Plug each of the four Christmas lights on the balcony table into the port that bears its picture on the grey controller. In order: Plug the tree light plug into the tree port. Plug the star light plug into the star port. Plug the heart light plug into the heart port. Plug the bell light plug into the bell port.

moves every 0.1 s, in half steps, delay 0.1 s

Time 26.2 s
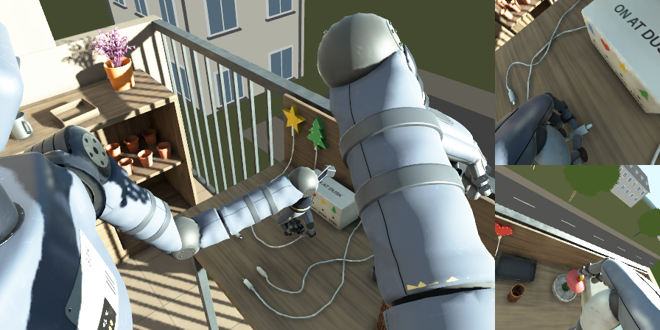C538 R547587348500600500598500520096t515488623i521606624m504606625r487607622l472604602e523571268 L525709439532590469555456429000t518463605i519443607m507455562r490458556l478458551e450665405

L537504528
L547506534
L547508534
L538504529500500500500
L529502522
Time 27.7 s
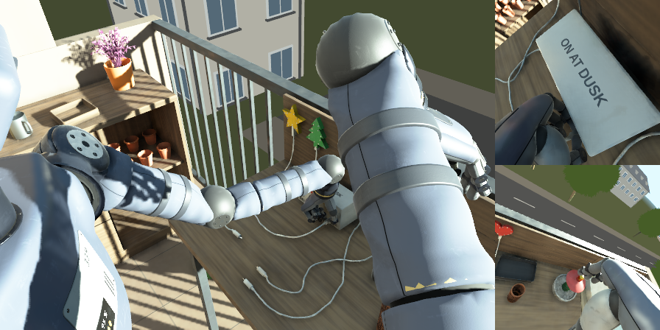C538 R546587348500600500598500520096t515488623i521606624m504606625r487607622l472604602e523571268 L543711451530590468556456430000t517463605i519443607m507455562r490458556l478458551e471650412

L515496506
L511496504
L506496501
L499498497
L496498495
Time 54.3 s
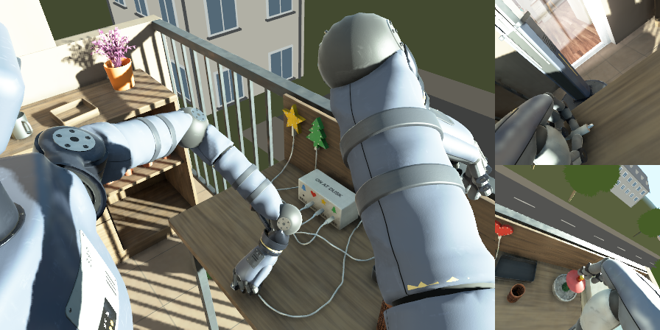C538 R547587348500600500598500520096t515488623i521606624m504606625r487607622l472604602e523571268 L486715407500600505584497555000t517463605i519443607m507456568r491460561l479460554e457620448

L517464558511544477500m500500497r500499497l500499498
L521470570510552471500
L521478575509556468500m500500497l500499499
L522484578507556467500m500499498r499499499l500499499
L523490580502558469500
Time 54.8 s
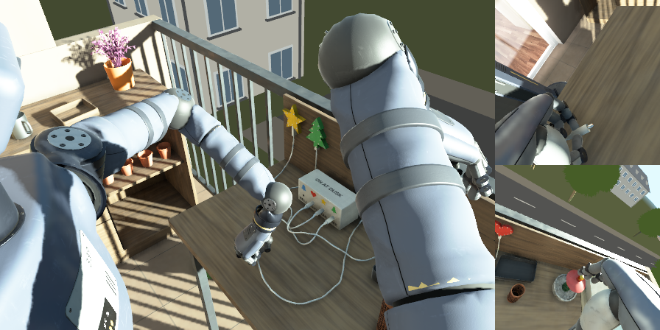C538 R547587348500600500598500520096t515488623i521606624m504606625r487607622l472604602e523571268 L492707425529596507595471512000t517463605i519444607m507456564r491459557l479459552e450611455

L525496584500560477500
L530500587499562486500m500499499r500499499
L533506591500564493500
L534510592502566497500
L535514587501564498500e513496498
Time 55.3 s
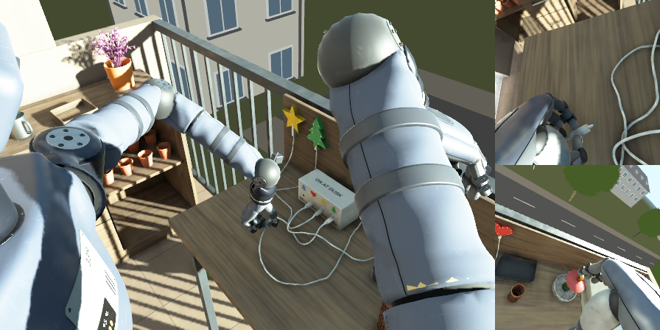C538 R547587348500600500598500520096t515488623i521606624m504606625r487607622l472604602e523571268 L501706449541590484580456459000t517463605i519444607m507455563r490458556l478458551e439606459

L530514580500558500500
L525508561502544501500
L515506539502530501500
L506504517501514498500
L502502504501504498500
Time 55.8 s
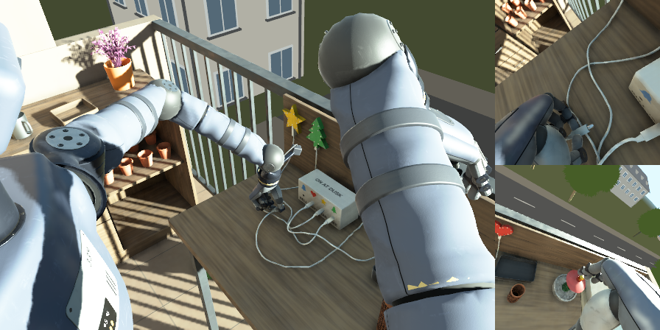C538 R547587348500600500598500520096t515488623i521606624m504606625r487607622l472604602e523571268 L507709465531590469556456429000t517463605i519444607m507455562r490458556l478458551e442606458

hold
hold
L516500509499494502500
L535502520498490503500
L545504526
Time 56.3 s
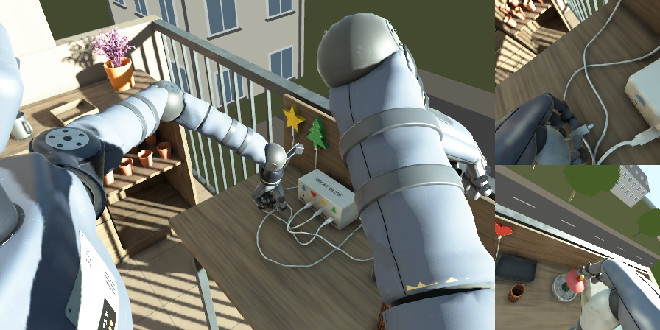C538 R547587348500600500598500520096t515488623i521606624m504606625r487607622l472604602e523571268 L509709467531590469557456431000t517463605i519444607m507455562r490458556l478458551e444607458

L546506529499498502500
L539506528
L531504523
L522500518
L518498513
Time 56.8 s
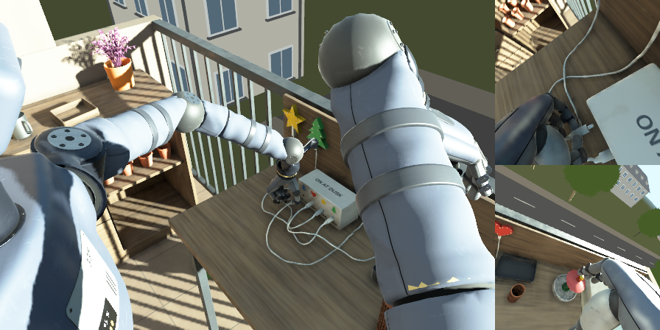C538 R547587348500600500598500520096t515488623i521606624m504606625r487607622l472604602e523571268 L520711474531590469559456432000t517463605i519444607m507455562r490458556l478458551e455612452

L514500508
L509500508
L509500508t504483491i504517488r500499499
L512498507
L515498506
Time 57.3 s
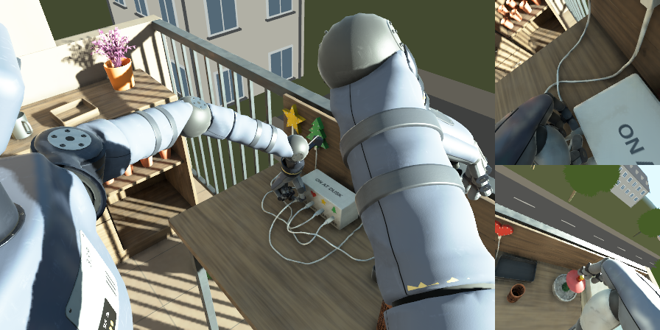C538 R547587348500600500598500520096t515488623i521606624m504606625r487607622l472604602e523571268 L523711476531590469559456432000t517463605i519443607m507455562r490457556l478458551e459614450

L517498507
L518498508
L517498510
L515500506
hold
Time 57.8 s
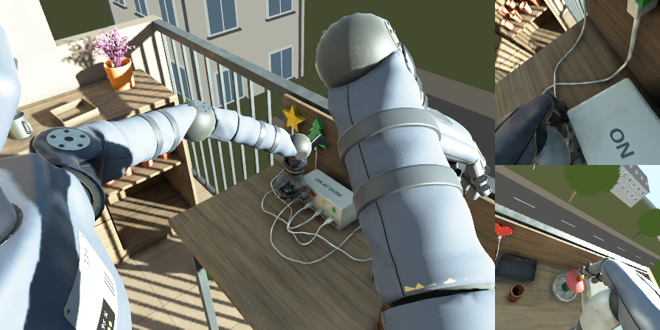C538 R546587348500600500598500520096t515488623i521606624m504606625r487607622l472604602e523571269 L525711477530590469560457432000t516463605i519443607m507455562r490457556l478458551e462616447

L506498501
L501498498
L498498496
L494498494
hold
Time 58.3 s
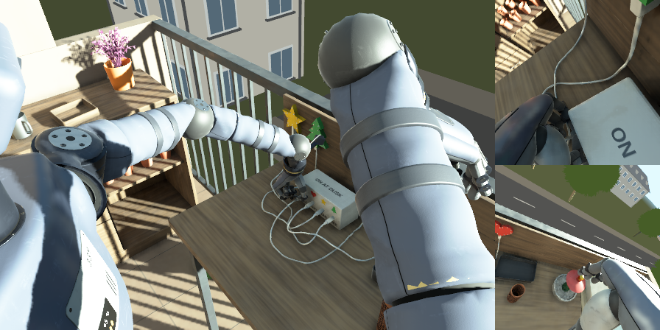C538 R547587348500600500598500520096t515488623i521606624m504606625r487607622l472604602e523571268 L524711477531590469559456432000t518463605i519443607m507455562r490457556l478458551e460615448

hold
hold
L499500497t501491496i502510494
L502500501t499500500i500501500
Lt500501500i500499500
L500498500t501502500i500497500
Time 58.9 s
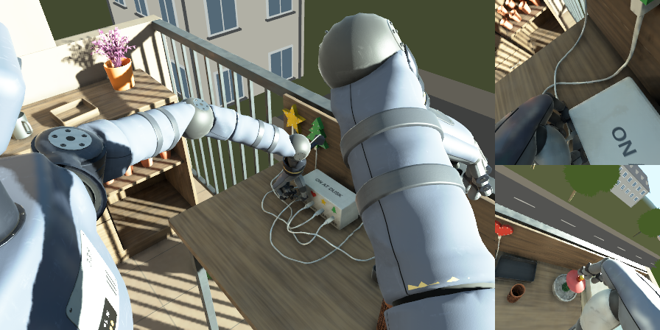C538 R547587348500600500598500520096t515488623i521606624m504606625r487607622l472604602e523571268 L524711477531590469559456432000t518464606i519443607m507455562r490457556l478458551e460615449

L496494500t501502500
L488488500
L476474493t500501500i500498500m500500501r500501501l500500501
L464464486t499503500i499495500m500501505r500502504
L455454474t498511500i498487500m500502507l501502505
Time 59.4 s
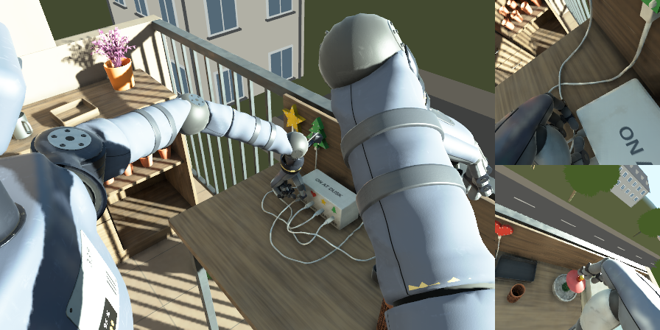C538 R547587348500600500598500520096t515488623i521606624m504606625r487607622l472604602e523571268 L522708476531590469559456432005t518467606i519440607m507455563r490457556l478458551e456612451

L450448462t497514502i497484500m500502508r500501507l500501503
L454440452i498488500m500500506r500501505l501503504
L460432446t499507501m500500504r500500504l501502503
L469430445i500498500m500500503r500500502l501501503
L475434448r500500502
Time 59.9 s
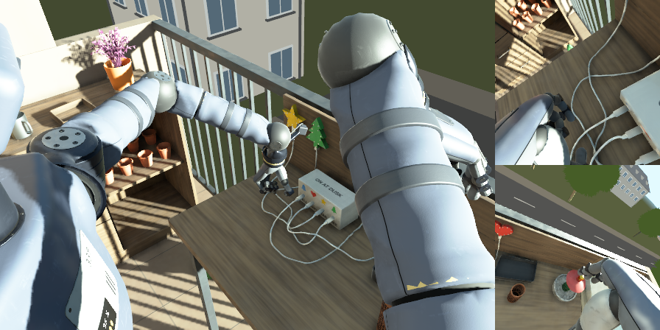C538 R547587348500600500598500520096t515488623i521606624m504606625r487607622l472604602e523571268 L509691464531590470559457432028t515482607i516423608m507457573r490459564l479462557e436599460

L481450461
L489468475l500500501
L497484489
hold
L500500500
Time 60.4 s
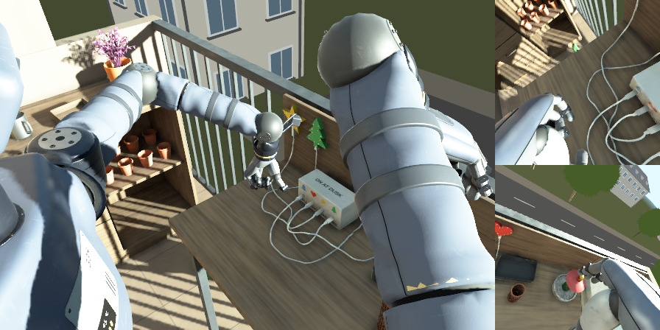C538 R547587348500600500598500520096t515488623i521606624m504606625r487607622l472604602e523571268 L505681457531590469559456432029t516483607i516422608m507457574r490460566l479462559e431597461

hold
hold
hold
hold
hold
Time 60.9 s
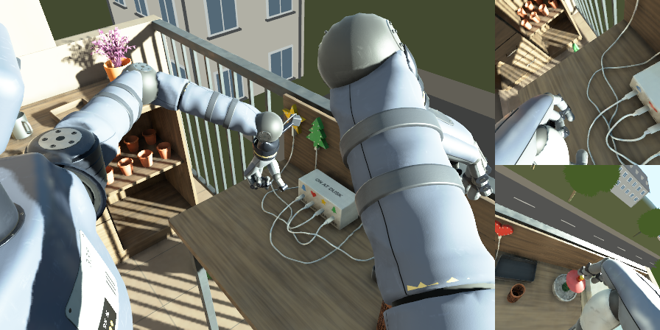C538 R547587348500600500598500520096t515488623i521606624m504606625r487607622l472604602e523571268 L505681457531590469559456432029t516483607i516422608m507457574r490460566l479462559e431597461

hold
hold
hold
hold
hold
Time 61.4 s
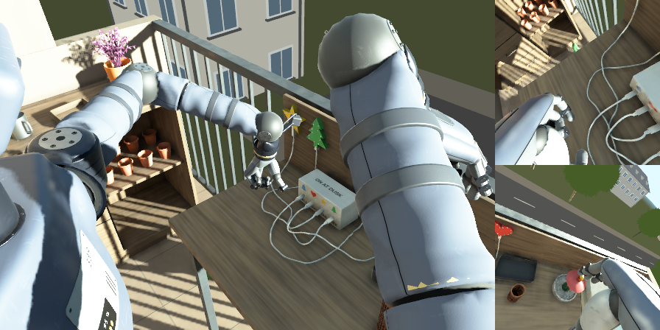C538 R547587348500600500598500520096t515488623i521606624m504606625r487607622l472604602e523571268 L505681457531590469559456432029t516483607i516422608m507457574r490460566l479462559e431597461

done
